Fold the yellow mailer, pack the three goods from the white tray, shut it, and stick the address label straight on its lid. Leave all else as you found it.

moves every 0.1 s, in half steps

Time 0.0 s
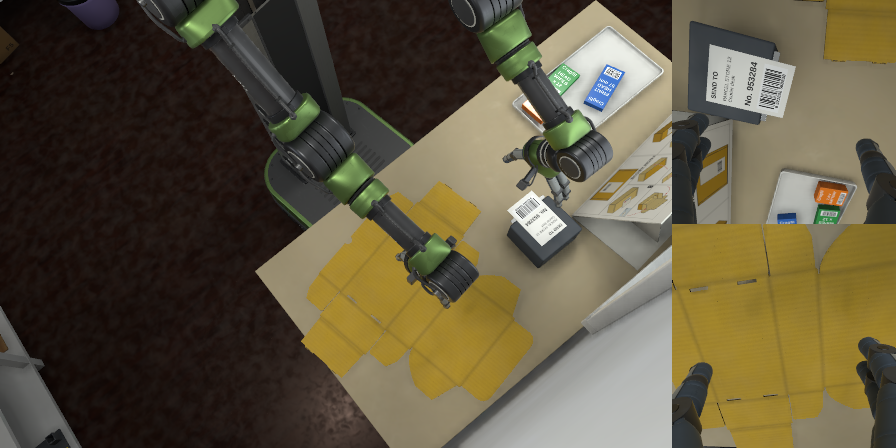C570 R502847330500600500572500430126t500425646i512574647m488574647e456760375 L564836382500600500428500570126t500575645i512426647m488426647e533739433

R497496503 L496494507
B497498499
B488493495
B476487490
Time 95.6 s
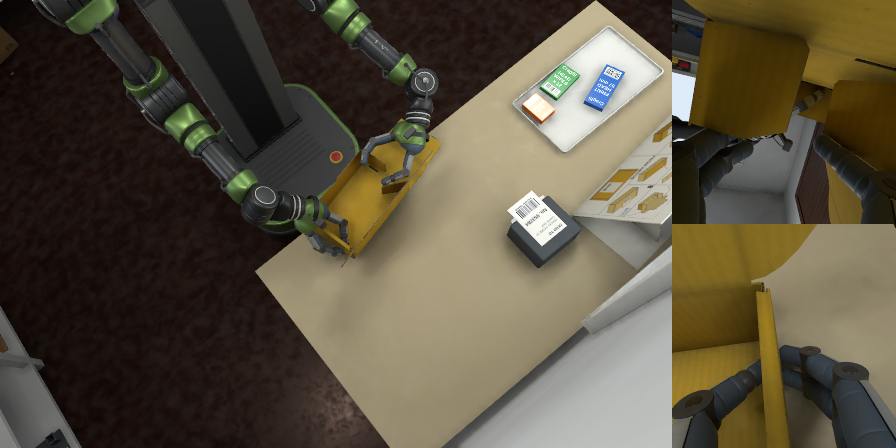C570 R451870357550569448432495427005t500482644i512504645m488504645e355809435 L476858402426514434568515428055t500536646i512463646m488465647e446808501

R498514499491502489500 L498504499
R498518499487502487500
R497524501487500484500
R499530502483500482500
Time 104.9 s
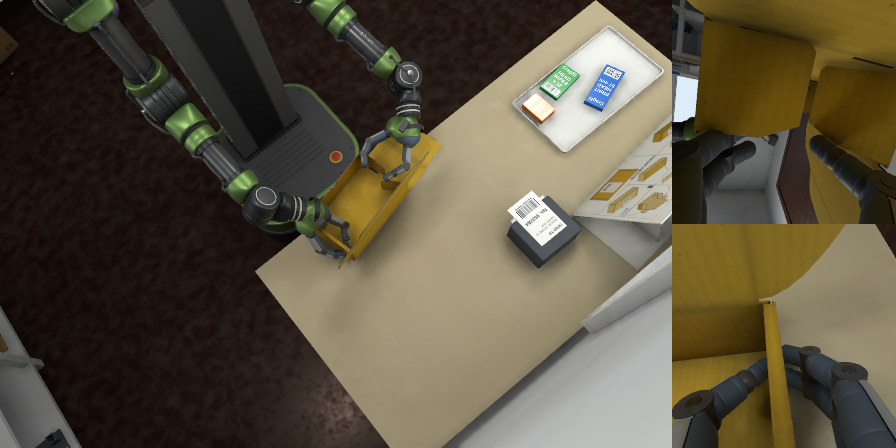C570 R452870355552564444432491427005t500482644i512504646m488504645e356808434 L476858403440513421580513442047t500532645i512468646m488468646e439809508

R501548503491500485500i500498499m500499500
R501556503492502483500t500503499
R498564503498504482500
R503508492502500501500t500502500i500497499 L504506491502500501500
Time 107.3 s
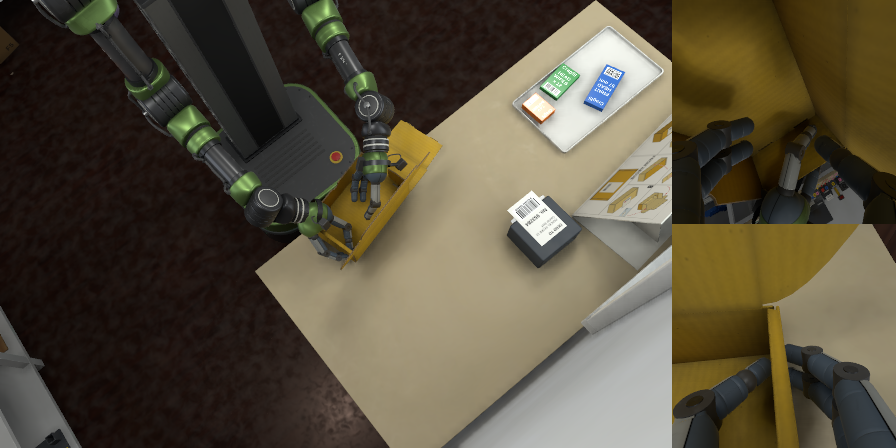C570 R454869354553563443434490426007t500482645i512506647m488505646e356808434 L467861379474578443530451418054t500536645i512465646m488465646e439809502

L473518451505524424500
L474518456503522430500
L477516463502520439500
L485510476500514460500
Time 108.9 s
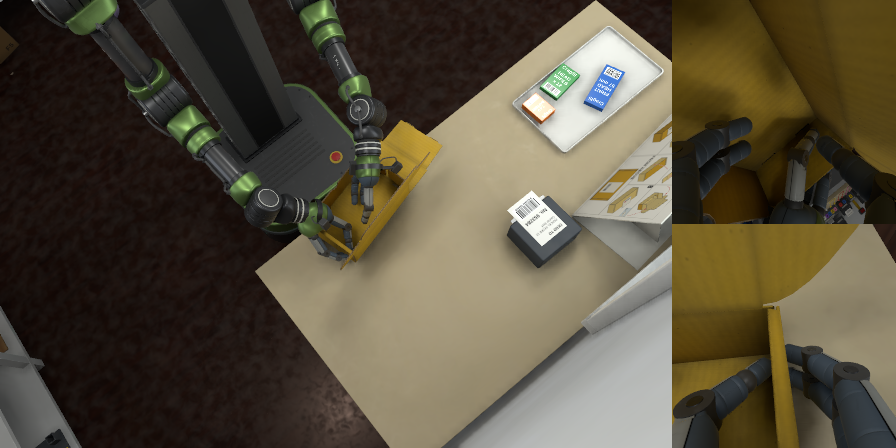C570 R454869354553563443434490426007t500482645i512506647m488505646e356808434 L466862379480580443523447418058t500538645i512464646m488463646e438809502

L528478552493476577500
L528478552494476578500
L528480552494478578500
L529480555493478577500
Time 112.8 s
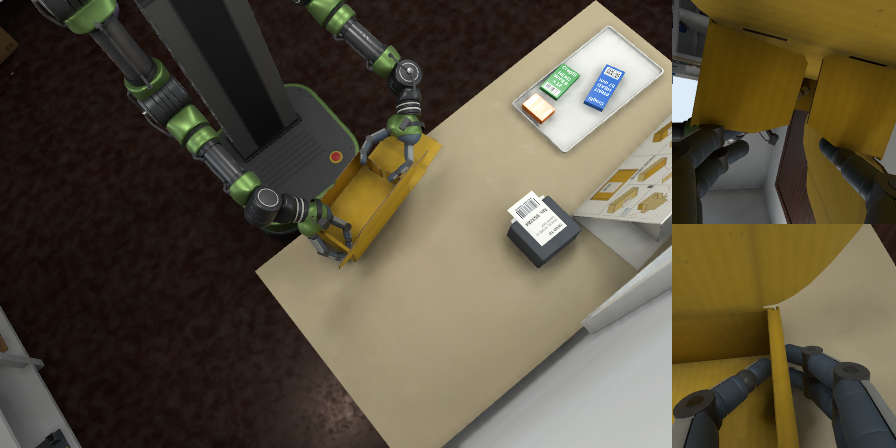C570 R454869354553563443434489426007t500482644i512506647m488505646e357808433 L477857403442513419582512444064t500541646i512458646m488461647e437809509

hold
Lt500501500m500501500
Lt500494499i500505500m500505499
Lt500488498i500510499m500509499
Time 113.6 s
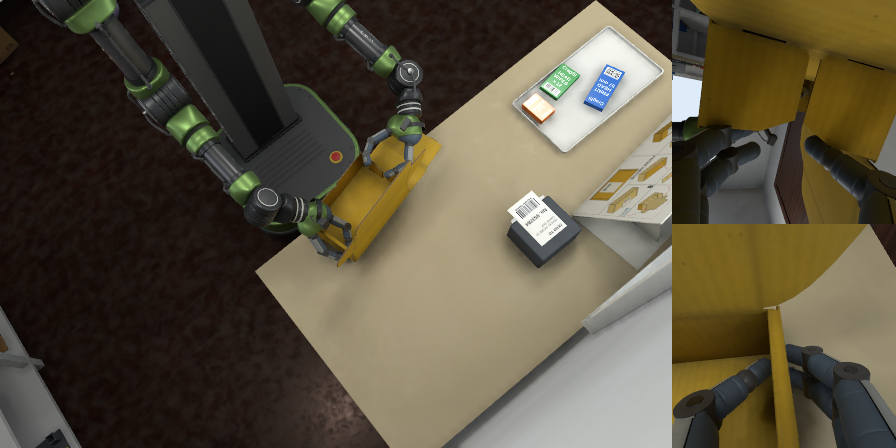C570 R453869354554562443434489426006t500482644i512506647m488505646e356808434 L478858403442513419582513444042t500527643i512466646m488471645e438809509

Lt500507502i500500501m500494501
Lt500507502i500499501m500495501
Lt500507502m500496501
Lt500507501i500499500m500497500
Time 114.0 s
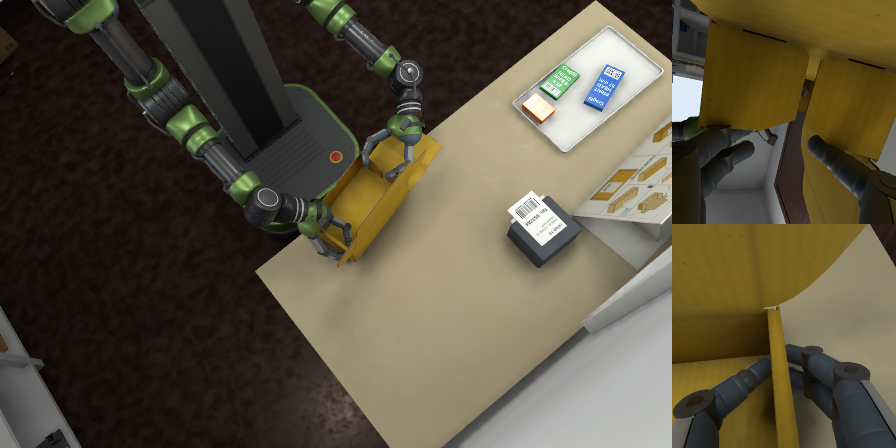C570 R454869354554562443434489426006t500482644i512506647m488505646e357808433 L478858403442513420582513444048t500531645i512465646m488466647e438809509

Li500499500
Li500498500m500498500
Lt500505501i500497500m500498500
Lt500507501i500496500
Lt500510501i500495500
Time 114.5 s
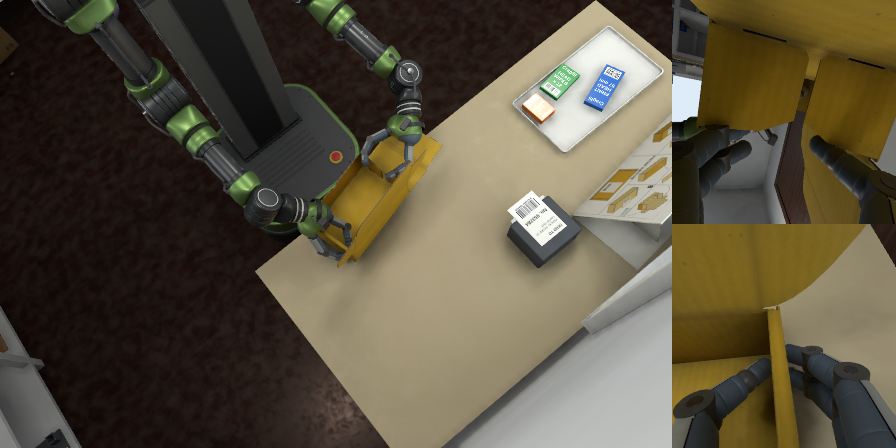C570 R453869354554562443434489426006t500482644i512506647m488505646e357808433 L478858403442513420582512444052t500532645i512463646m488463646e438809509

Lt500511502
Lt500512502i500497501m500499500
Li500500501
hold
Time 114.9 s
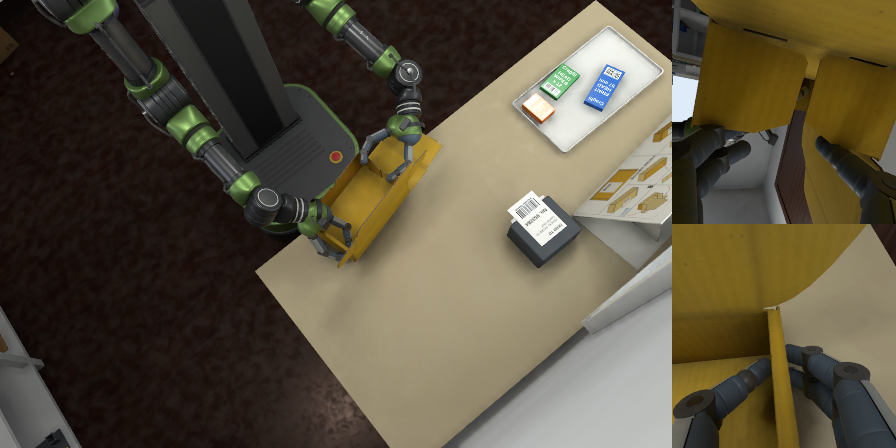C570 R454869354553562443434489426007t500482644i512506647m488505646e357808433 L477857403442513420582512443060t500538647i512459647m488463646e438809509

hold
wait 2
R499514502498498492500t500506498i500496499m500495498
R499522502498498489500t500509497i500494498m500493497
R499530502498498484500
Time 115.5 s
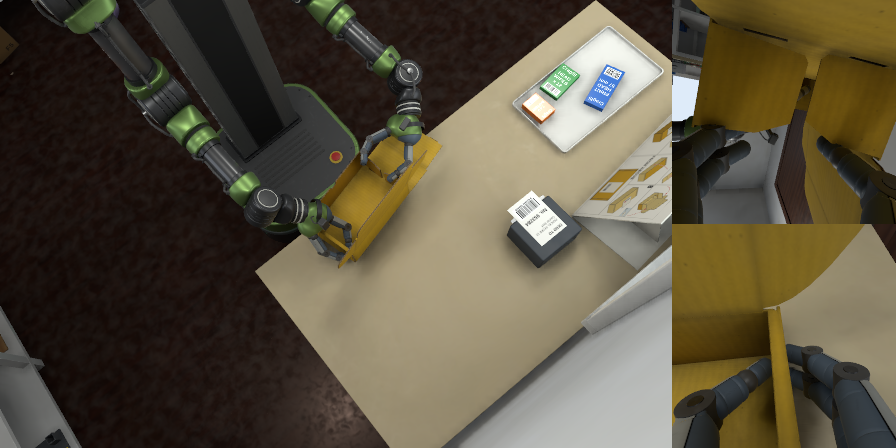C570 R454869354554562443433491426005t500483644i512506647m488505646e357808433 L477857403442513420582512443061t500539647i512460647m488463646e438809509

R498534503497498483500i500491496
R498536503
hold
hold
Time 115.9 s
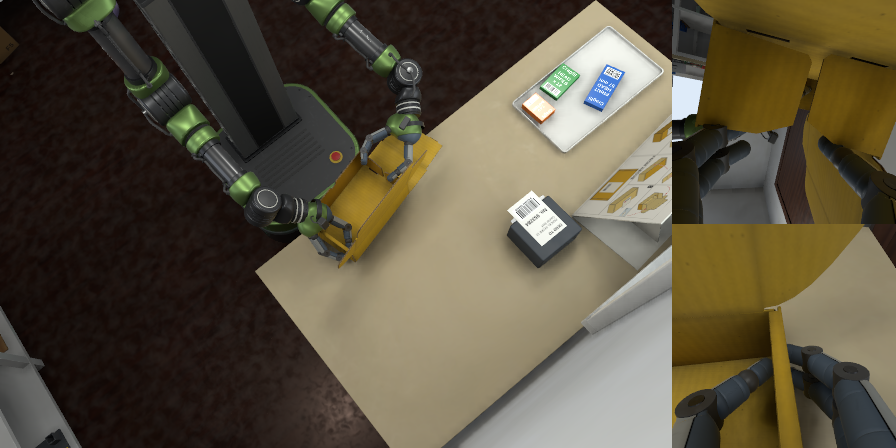C570 R454869354555560442433490426005t500484644i512506647m488505646e357808433 L477857404442513419582512444062t500540647i512461647m488463646e438809509

R498536503503498485500
R496532502
R495530504502498482500
hold
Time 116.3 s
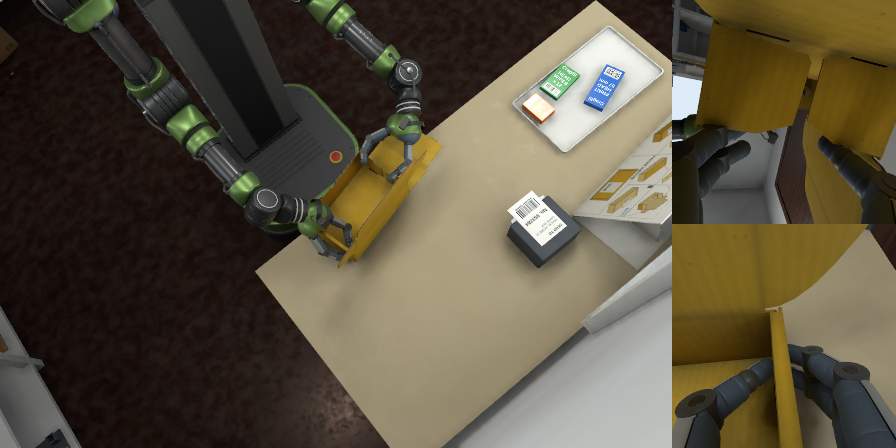C570 R454869354556559442434490426005t500484644i512506647m488505646e357808433 L477857404442513419582512443061t500540647i512461647m488463646e438809509

hold
hold
R495532504t500509497i500489495m500490496 L497500498t500495498i500502499
Rt500515493i500484492m500486493 L496480499t500498500i500501500
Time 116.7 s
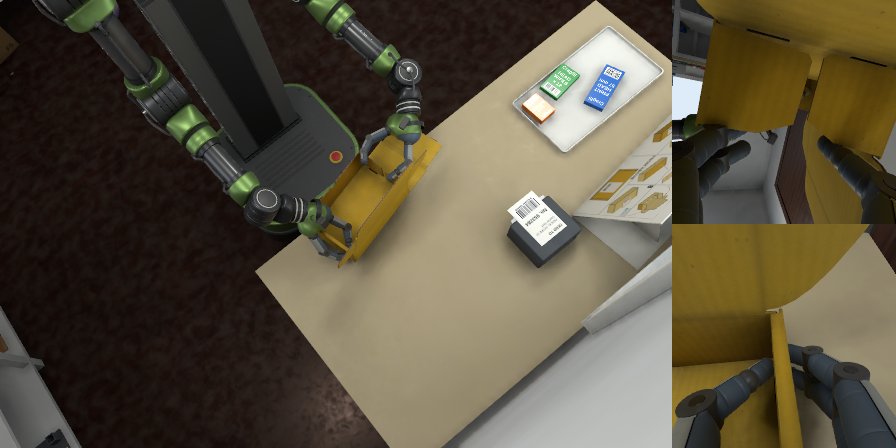C570 R454869354556559442434490426005t500484644i512506647m488505646e357808433 L477857404442514420582512444059t500538647i512462647m488463646e437809509

Rt500517492i500483491m500485492 L501468503t500501500i500499500
R493530503i500483491m500485492 L511462512497500498500t500502501
R495522504502500487500 L528468533t500501500i500499500m500499500
R497512505495500489500m500485493 L543478555
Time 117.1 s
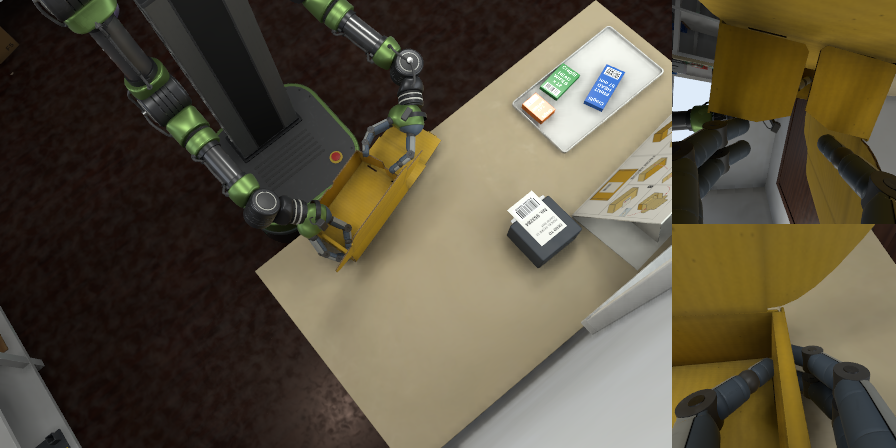C570 R454869353557560443433493426003t500485643i512506646m488505646e356808433 L480851408442514419582511443061t500539647i512461647m488462646e435810511

R498504506489496495500 L552492573496490507500t500500499
R496496507486498496500 L554504581490478515500
R490496512491504496500 L544522582484460528500
R478498519493510493500 L533534577479446536500
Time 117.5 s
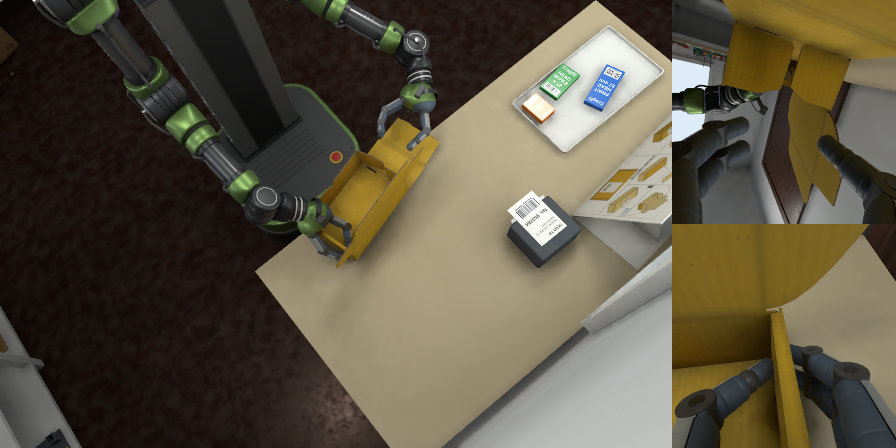C570 R454869354556557440432489427004t500485643i512506647m488505646e355809435 L489851420452505412587515453061t500539646i512461647m488462646e431810513

R470500523496514495500 L525544571476438544500t500500499
R469500525496516495500 L522548565476436547500
R473500523498518496500 L524552559477438549500
R473504523499520497500 L526552555478440552500
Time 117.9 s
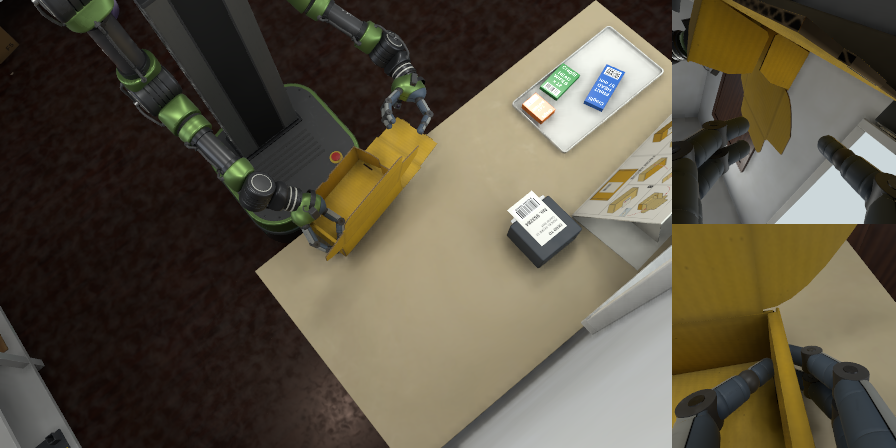C570 R448869358549555433424490436003t500485643i512506646m488505646e349809441 L496860433496480402591540488061t500539645i512461647m488462646e422809517

R473502523499520497500 L526554551478444555500
R474502521499518497500 L524552547480448556500
R480510516502512497500 L521548540484456554500
R489516509504506493500 L518542531486464546500
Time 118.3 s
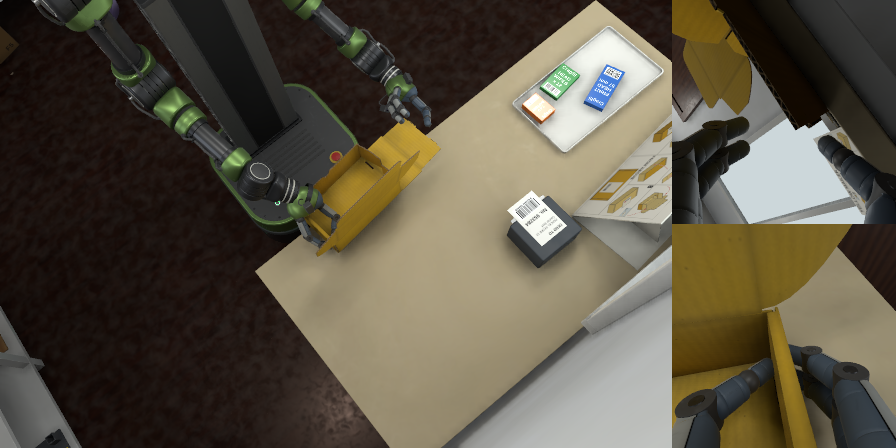C570 R444869361543555429418491443003t500485643i512505646m488506646e345809446 L501869441533474409573568507061t500539645i512461647m488462646e420808520

R494524506507502493500 L510528518492478531500
R494530506507500493500t500516493i500484492m500483491
R494530506505500496500m500484492 L501504503499496504500
hold
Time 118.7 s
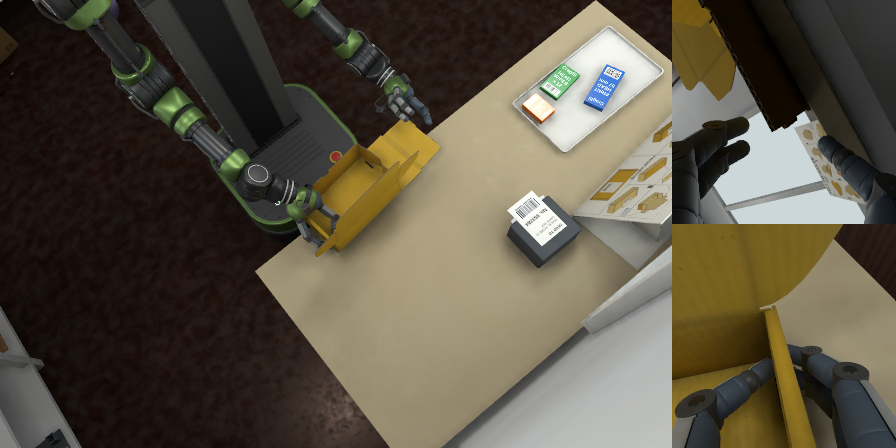C570 R444870361545556430417496444003t500485643i512505646m488506646e345809445 L502871443542476413565575511061t500539645i512461647m488462646e419808522

L501500498
hold
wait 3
L502500494
hold
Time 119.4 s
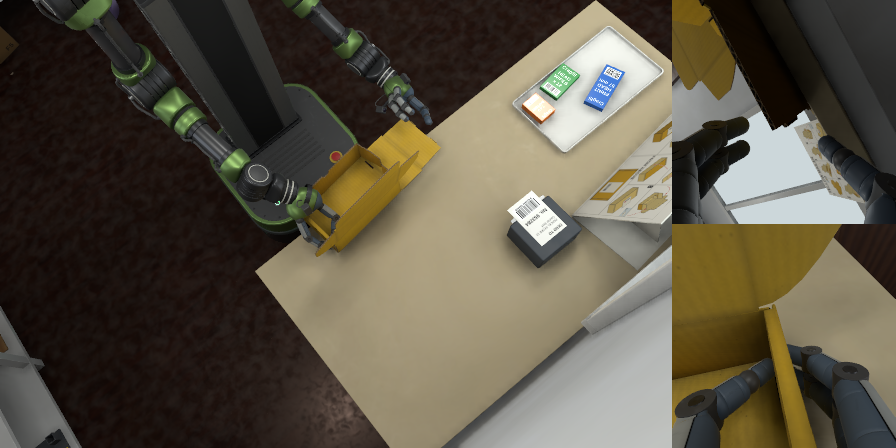C570 R444870361544556430417496444003t500485643i512505646m488506646e346809445 L502871443542476413565575511061t500539645i512461647m488462646e419808522

hold
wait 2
L503502499501498503500
L514508504500494507500
L526518515502486516500
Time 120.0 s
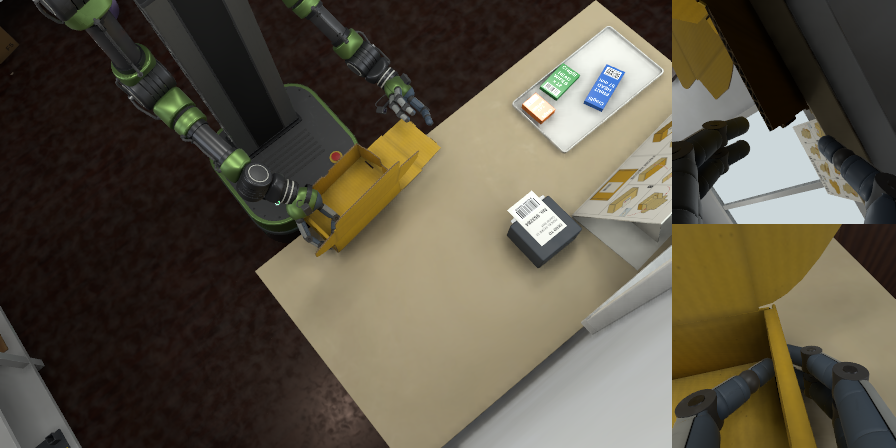C570 R444870361544556430417496444003t500485643i512505646m488506646e346809445 L503872443544476413564576511061t500539645i512461647m488462646e420808522

L539528524502478523500
L547540534501472534500
L550550540499470545500
L543558543495468554500
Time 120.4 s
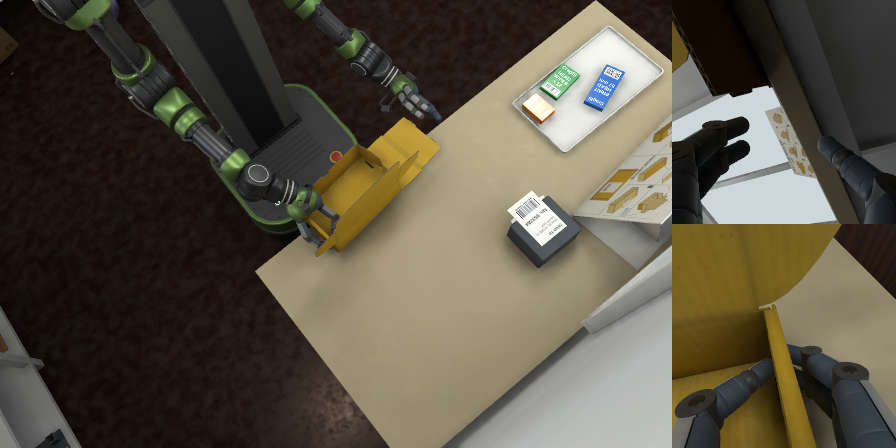C570 R444870361544556430417496444003t500485643i512505646m488506646e346809445 L511879449560487421545587520061t500539645i512461647m488462646e420808521

L534564539491468561500
L519564529485472567500
L503558517478478569500
L490546501470484571500
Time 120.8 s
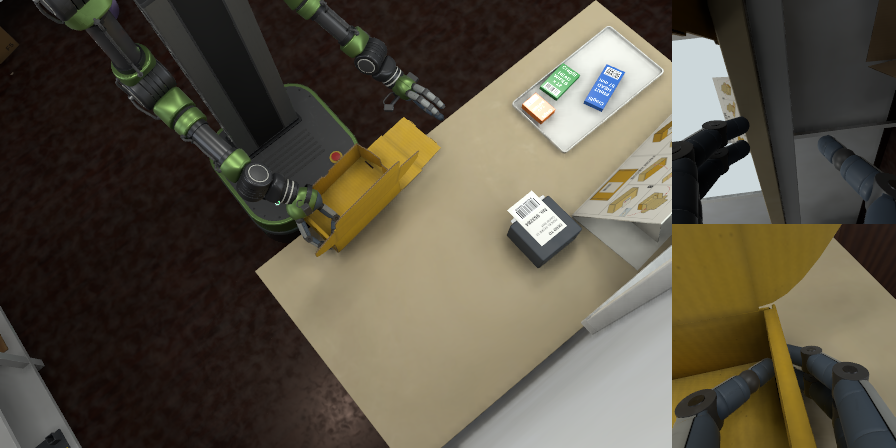C570 R444870361544556430417496444003t500485643i512505646m488506646e345809445 L516891455575508434504598517061t500539645i512461647m488462646e420808520

L479528481460490567500
L474508466456496562500
L473488458453502553500
L478472454452504543500
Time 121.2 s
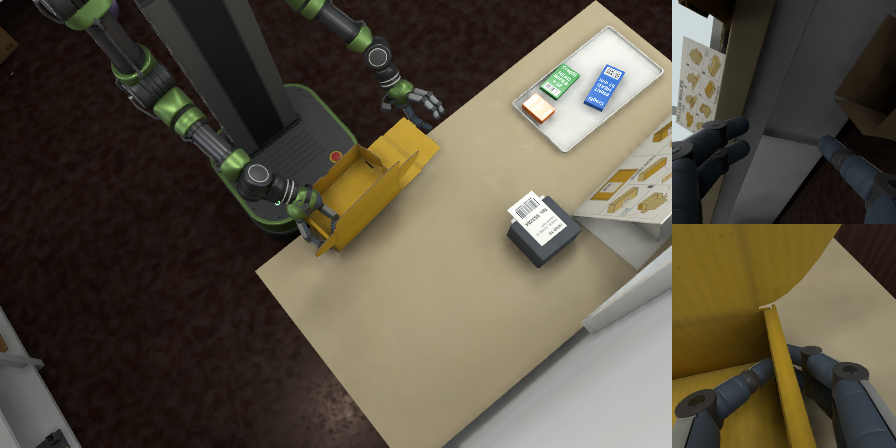C570 R444870361544556430417496444003t500485643i512505646m488506646e345809445 L512894452572520434468595494061t500539645i512461647m488462646e421808518

L483462457455506535500
L485460464461506527500
L492464473469504518500
L493474481479502510500
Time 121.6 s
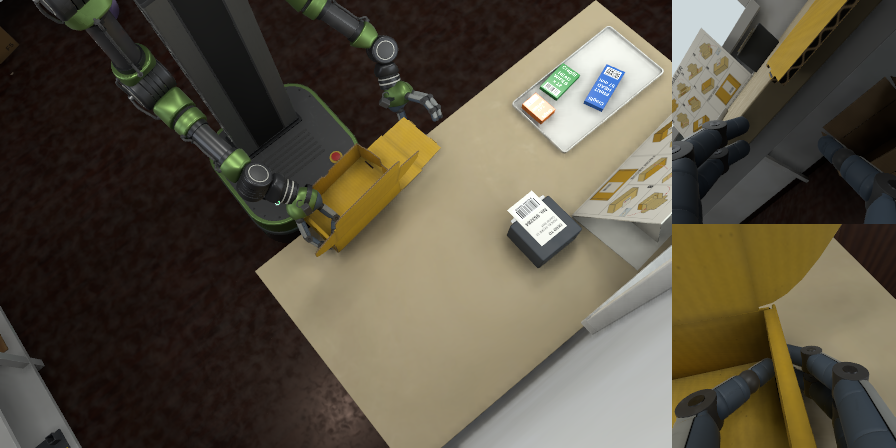C570 R444870361544556430417496444003t500485643i512505646m488506646e345809445 L509887444566515427448580470061t500539645i512461647m488462646e421808518

hold
L498496496497502501500
hold
hold
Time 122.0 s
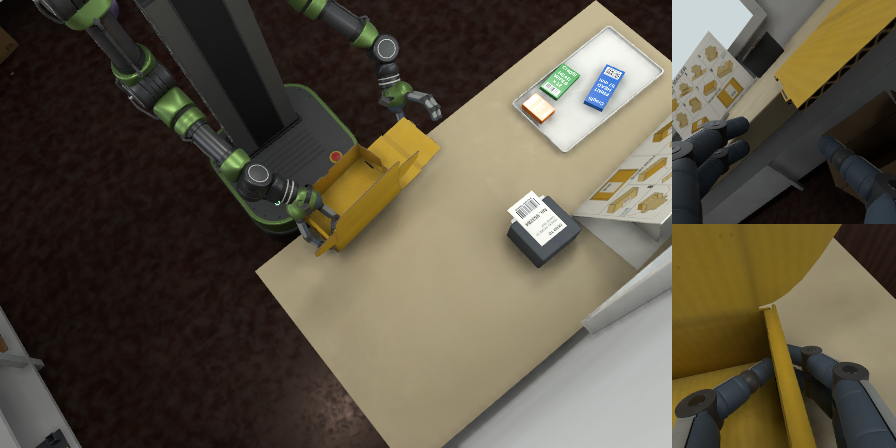C570 R444870361544556430417496444003t500485643i512505646m488506646e345809445 L508885443565513425446577466061t500539645i512461647m488462646e421808518

hold
hold
L497498501488498518500t500495500i500505500m500505500
L492496502474498536500
L487494506464496551500t500495500i500505500
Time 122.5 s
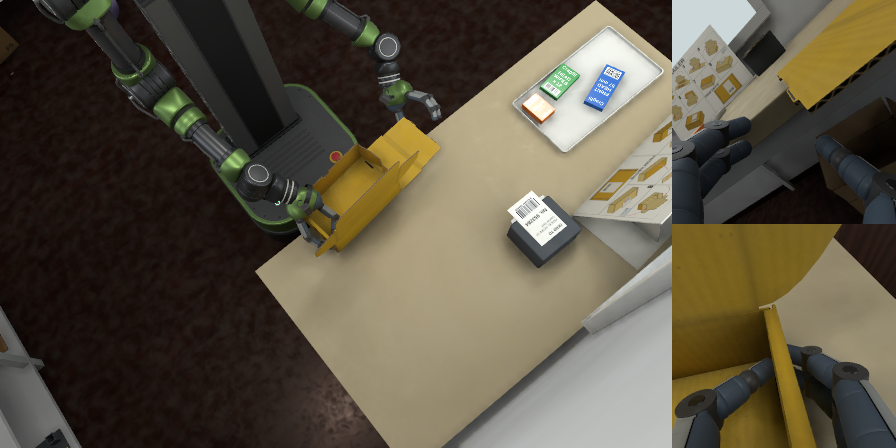C570 R444870361544556430417496444003t500485643i512505646m488506646e345809445 L508884444564514425439569461055t500536645i512464647m488465646e422808517

L482492510458494556500m500502500
L480488513455494561500t500492499i500506499m500506500
L480484513455494561500t500498500i500502500m500502500
L481482514458492556500t500501500m500500501
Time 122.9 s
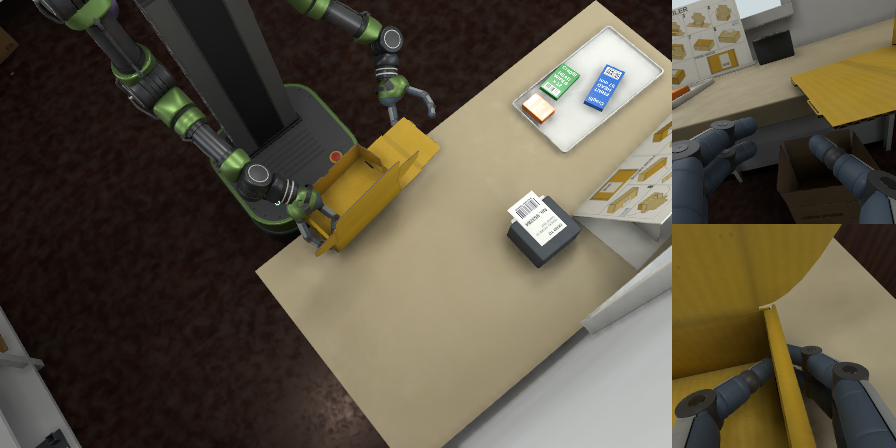C570 R444870361544556430417496444003t500485643i512505646m488506646e345809445 L504883446562517423422530445045t500530645i512469646m488469646e423809515

L482484512464492548500m500498500
L492494502475494531500
L504504491486496517500
L507508486
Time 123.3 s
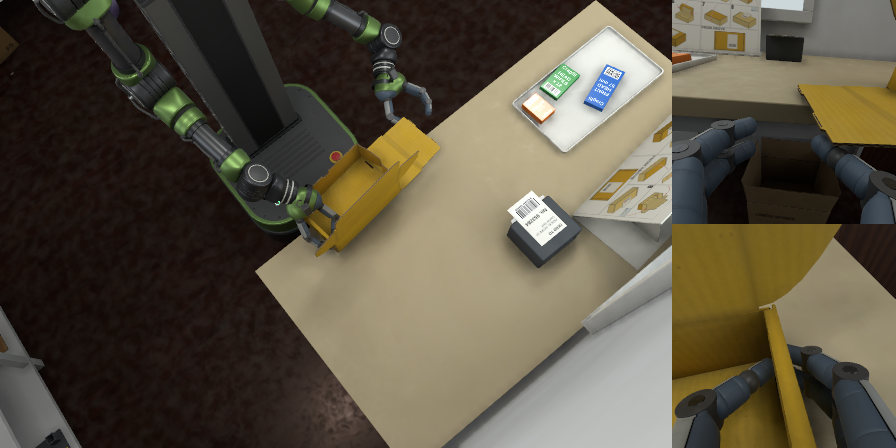C570 R444870361545556430417496444003t500485643i512505646m488506646e346809445 L502881447561517423421501438049t500534645i512468647m488467647e424809514

hold
hold
hold
R495516504498498496500
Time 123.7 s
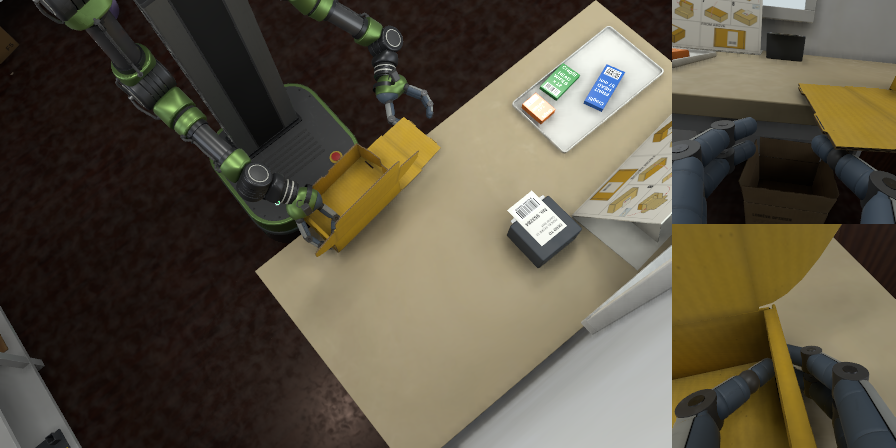C570 R444870361545556430417496444003t500485643i512505646m488506646e345809445 L503882446561518423421500438049t500534645i512468647m488467646e425809514

R496506502493500493500
R496504502493504493500
R494506501494510494500
R494506501496514495500
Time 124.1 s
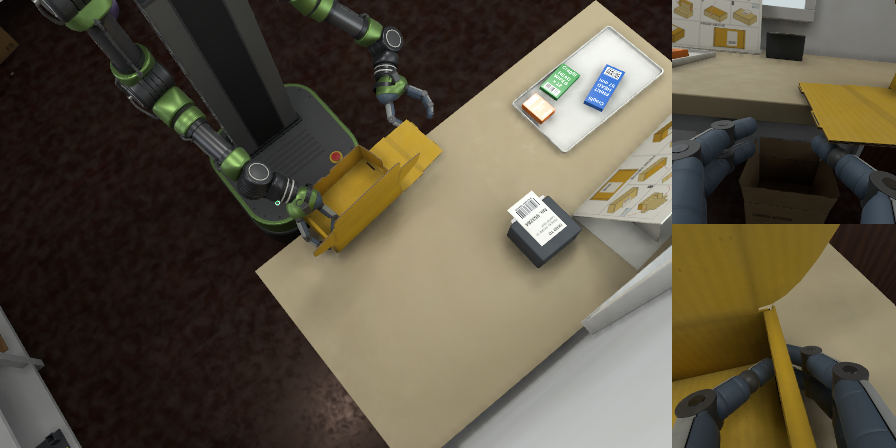C570 R444870361543554427415496448003t500485643i512505646m488506646e345810446 L503882446561518423421500438049t500534645i512468647m488467646e425809514

R493508503498514496500
R494516506501510498500 L500500500
R494524508504504501500
R496526509503500502500
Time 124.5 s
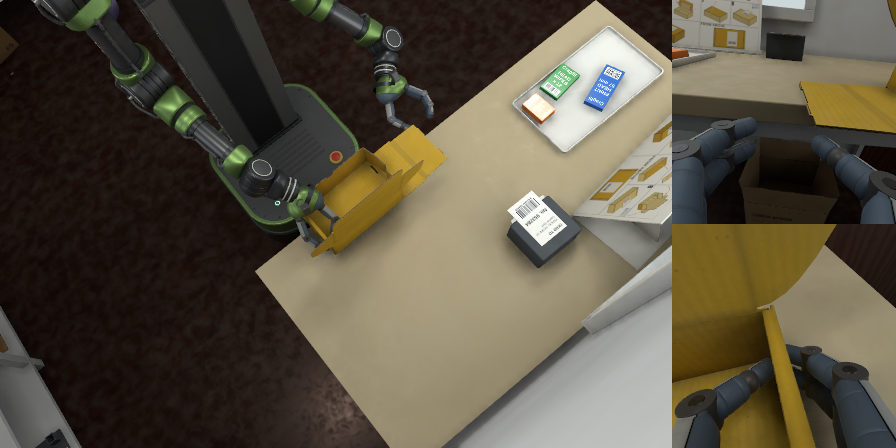C570 R443870360538556426412497452003t500485643i512505646m488506646e345809446 L503882446561518423421500438049t500534645i512468647m488467646e425809514

R496524509502500501500
hold
hold
hold
L502500487
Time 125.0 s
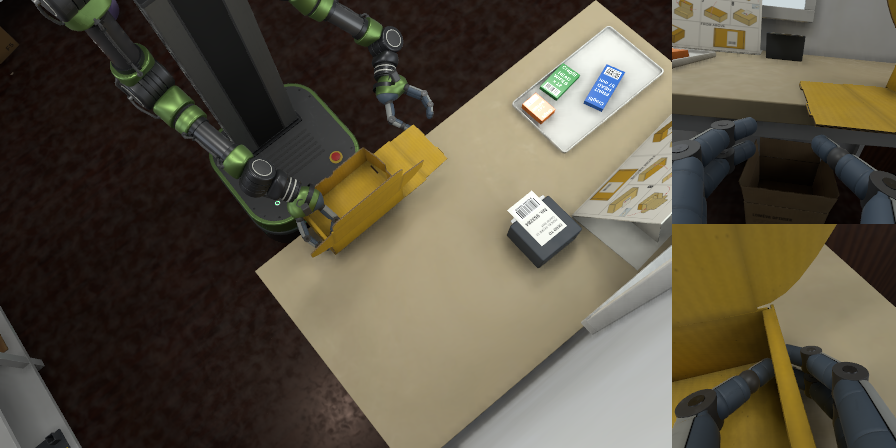C570 R443870360538556426412497452003t500485643i512505646m488507647e345809446 L503882446561518423421500438049t500534645i512468647m488467646e425809514

L503496473500498500500
L513492463
L520486463500500500500
L520470470502508501500
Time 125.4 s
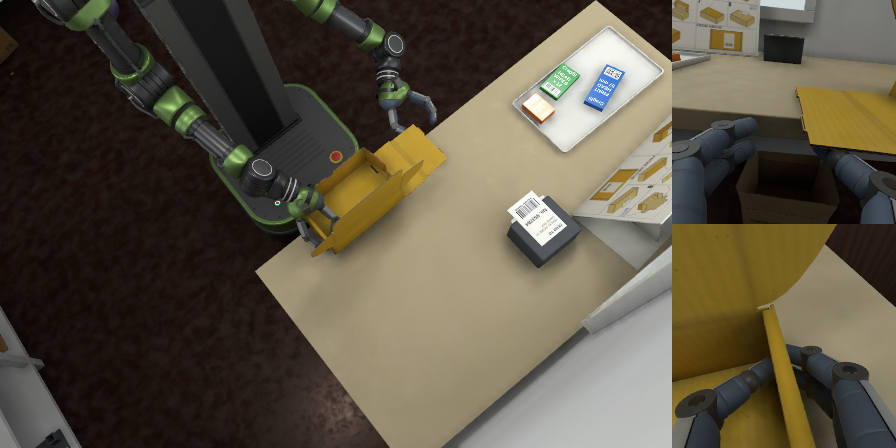C570 R443870360538556426412497452003t500485643i512505646m488507647e345809446 L505880440561518423422500438049t500534645i512468647m488467646e427809514

L512454482504516505500
L506440487506524506500
L500434486506526509500
L496434481509526511500
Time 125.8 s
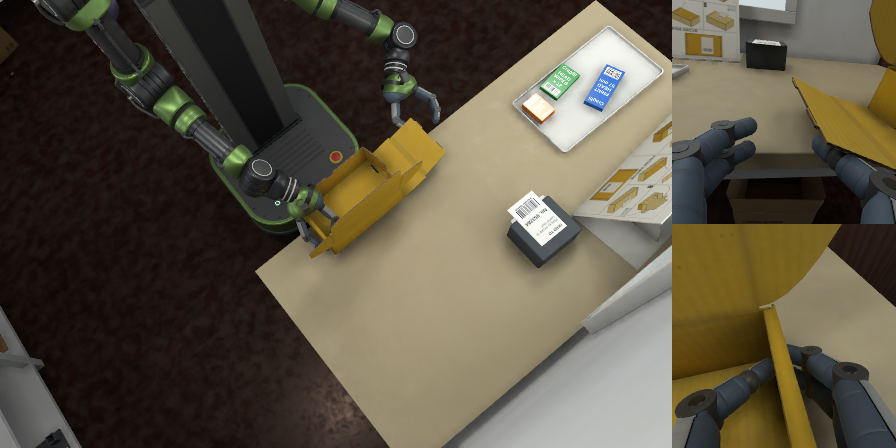C570 R443870360538556426412497452003t500486643i512505646m488507646e345809446 L506869437549523416414499450050t500534645i512468647m488467646e426809514

L490436475509526515500
L486440467508522520500t500500501
L483444460506518523500
L480450451507514526500
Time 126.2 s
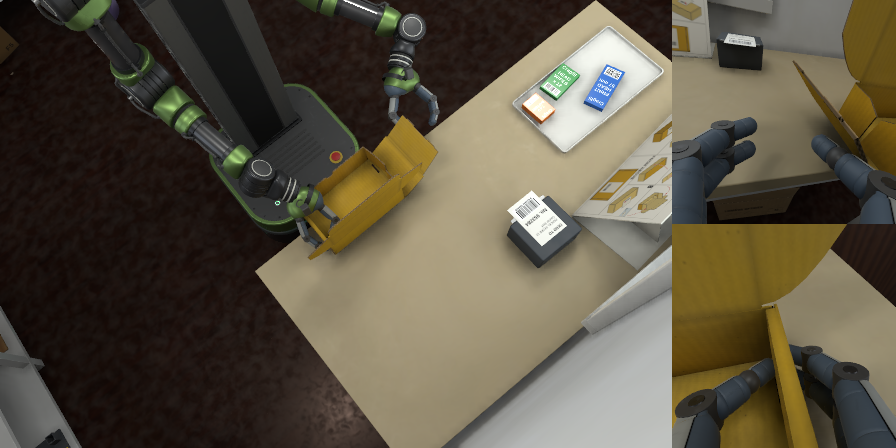C570 R443870360538556426412497452003t500486643i512506646m488506646e345809446 L503859431534533412408490461049t500534646i512468647m488467646e425809515

L478454442508514527500
L478460435508512527500
L477466430508510527500
L476474427507506526500
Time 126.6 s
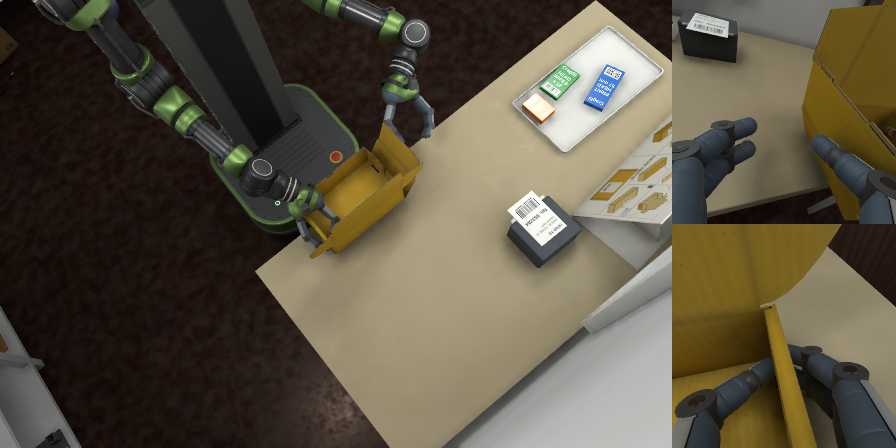C570 R443870360538556426412497453003t500486643i512506646m488507646e345809446 L498852419521542412409476467049t500534646i512468647m488467646e429809514

L475478426505504525500t500500499
L469486427505500525500
L466492427505498525500
L460502430507494526500
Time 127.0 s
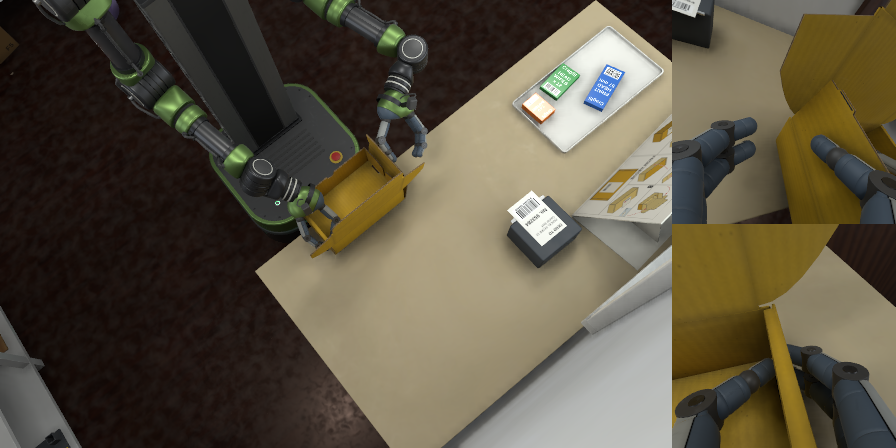C570 R443870360537556426412496453003t500486643i512505646m488507646e345809446 L493850406514548414414463466048t500533645i512468647m488467646e434809512

L459510432508490524500
L458522441511486519500
L459532449517484511500t500502501
L465540458526482498500t500504501
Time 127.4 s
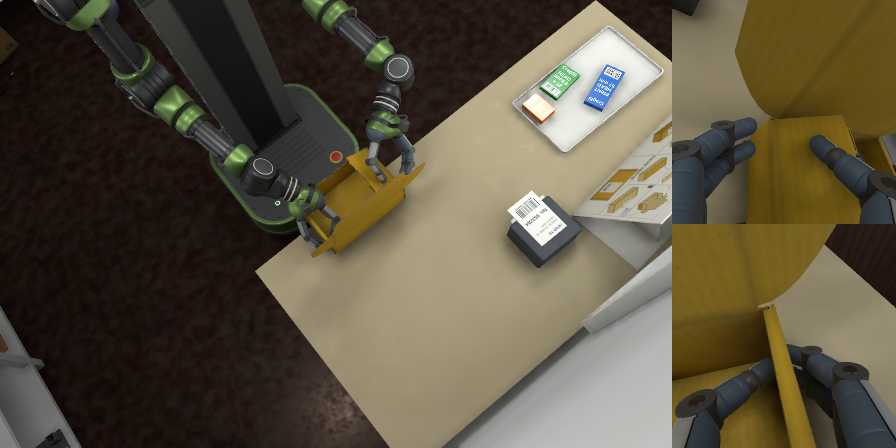C570 R443870361537556426412496453003t500486643i512505646m488507647e345809446 L485854396516557419421458455048t500532645i512468647m488467646e435809511

L473544468534480482500
L484540477543482468500t500503501
L492536483545486460500
L500534486538490465500
